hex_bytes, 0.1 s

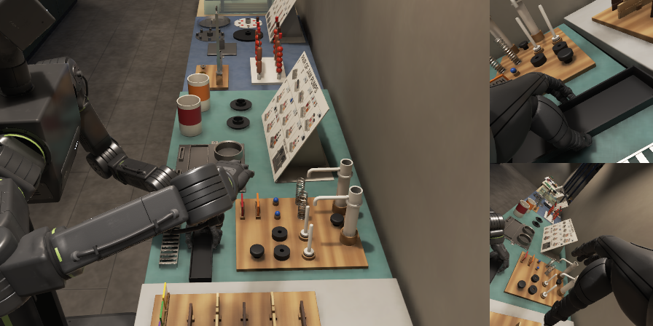R -37 547 655, 8 94 33, 23 -34 91, 81, tips 13 -10 103, 18 89 104, 3 90 105, -11 90 102, -24 88 86. L -120 936 928, 1 95 -31, -100 0 -3, 51, tips 13 -6 105, 20 -70 105, 5 -70 105, -9 -34 54, -18 -33 49. Base. Camera 957, 0 58 81, 100 1 0

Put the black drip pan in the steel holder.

8008008008008008000008008008008008008008008008008008008008008008008217FF79A8008008008FC8008008007FF8127FF8008008008008008008048007F3800800800
